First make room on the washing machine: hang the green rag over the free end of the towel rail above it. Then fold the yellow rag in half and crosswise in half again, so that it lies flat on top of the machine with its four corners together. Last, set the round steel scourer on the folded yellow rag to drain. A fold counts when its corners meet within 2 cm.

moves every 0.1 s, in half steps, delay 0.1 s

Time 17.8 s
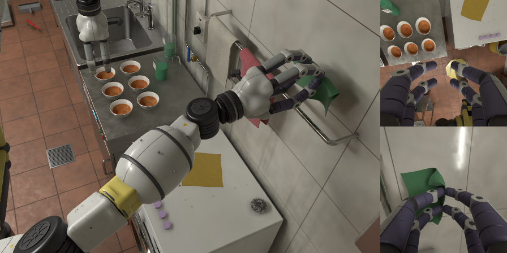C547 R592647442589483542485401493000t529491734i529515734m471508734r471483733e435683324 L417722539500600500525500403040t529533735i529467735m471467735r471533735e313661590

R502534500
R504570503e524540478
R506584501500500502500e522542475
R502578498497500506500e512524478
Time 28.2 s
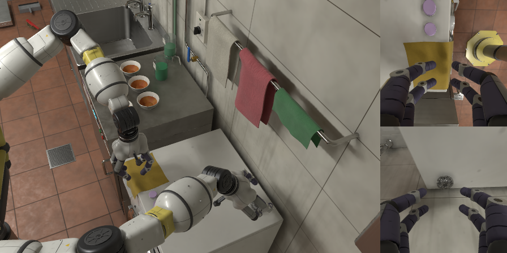C547 R585819443559577525461500592098t529438735i529562735m471561735r471438735e453727341 L449832486500600500410500457044t530535735i529465735m471465735r471535735e382703572

hold
hold
hold
hold
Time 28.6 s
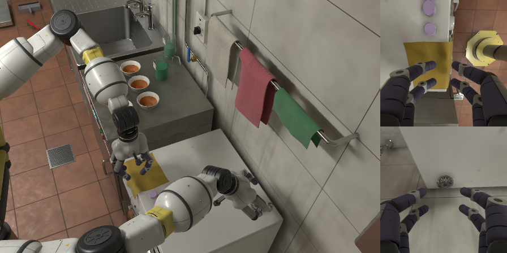C547 R585819443559577525461500592098t529438735i529562735m471561735r471439735e453727341 L448832486501600500410500457044t530535735i529465735m471465735r471535735e382702572

L531516521500498500500
L558530538500496500500e514530500
Re497492504 L556540538e517532497
L537538522500498500500
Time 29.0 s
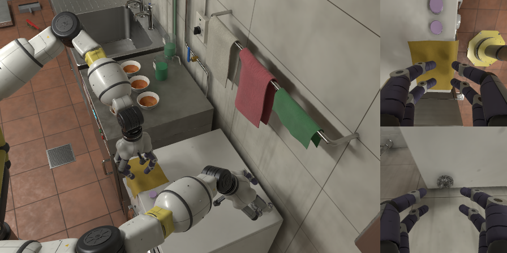C547 R585819443559577525461500592098t529438735i529562735m471561735r471439735e453727342 L456836491500600500410500456044t530535735i529465735m471465735r471535735e384708572

L515532509
L508528503
L516518501501502496500
L526504500500506498500
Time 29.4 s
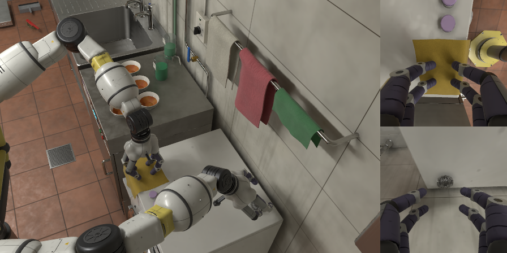C547 R585819443559577525461500592098t529438735i529562735m471561735r471439735e453726342 L460843493500600500411499455043t530535735i529466734m471466735r471535735e386711571

L520486499
L506468499
L487448494e484464501
L475444490
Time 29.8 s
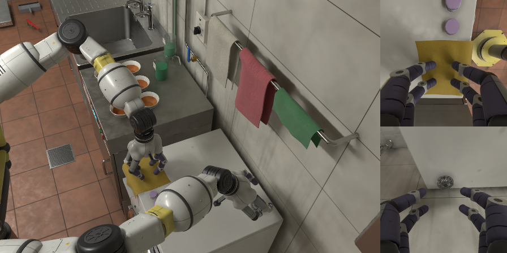C547 R585819443559577525461500592098t529438735i529562735m471561735r471439735e453726342 L463840493500600500409499458044t530535735i529466735m471466735r471535735e386711571

L481464491
L494488497
L500502500
hold
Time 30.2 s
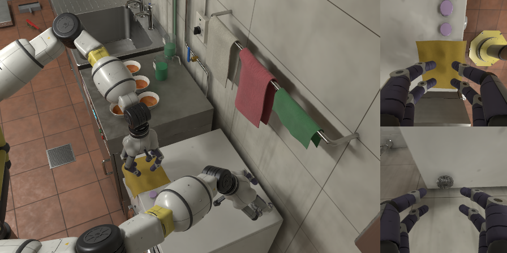C547 R585819443559577525461500592098t529438735i529562735m471561735r471439735e453726342 L460832491501600500409501458044t530535735i529466735m471466735r471535735e383706571

hold
hold
hold
hold
